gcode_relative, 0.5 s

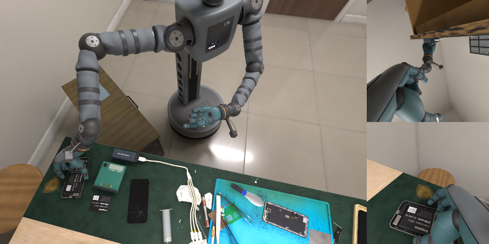R 261 -732 18, 45 -32 -84, -57 -82 0, 47, tips 15 4 124, 15 89 126, 6 43 74, -10 41 64, -21 40 59. L 357 -275 96, 22 -60 77, 48 75 44, 46, tips 15 -5 124, 15 -89 125, 6 -43 74, -10 -40 66, -21 -39 60. Camera 573 -455 677, -38 22 -90, 54 84 -2

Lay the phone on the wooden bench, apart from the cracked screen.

T1 G91 G1 X-4.0 Y11.4 Z28.5 A-0.3 B0.1 C0.5 S45.4
T1 M100 (ring) 0.0 0.0 1.3
T1 M100 (little) -0.8 -0.2 1.0
T2 G91 G1 X0.0 Y0.0 Z0.0 A0.0 B0.0 C0.0 S46.5
